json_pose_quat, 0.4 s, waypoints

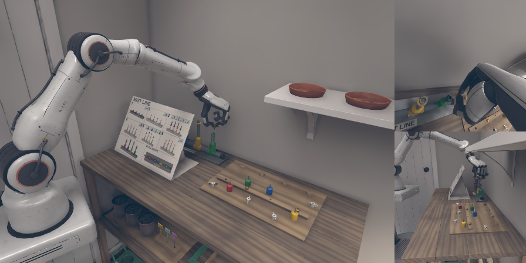R 799 104 172, 0 1 -100, 93 -36 0, 0, tips 25 52 154, 26 80 157, 9 63 95, -14 59 85, -30 57 77. Base. Camera 110 -727 639, 52 74 -41, 82 -57 2
{"arm": {"position": [0.799, 0.104, 0.172], "rotation": [0.003, -0.825, -0.565, -0.002], "gripper": 0.000, "thumb": [0.025, 0.052, 0.154], "index": [0.026, 0.080, 0.157], "middle": [0.009, 0.063, 0.095], "ring": [-0.014, 0.059, 0.085], "little": [-0.030, 0.057, 0.077]}, "base": [0.000, 0.000, 0.000]}

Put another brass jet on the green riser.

{"arm": {"position": [0.801, 0.110, 0.158], "rotation": [0.023, -0.824, -0.565, -0.032], "thumb": [0.025, 0.054, 0.153], "index": [0.027, 0.076, 0.156], "middle": [0.009, 0.063, 0.096]}}
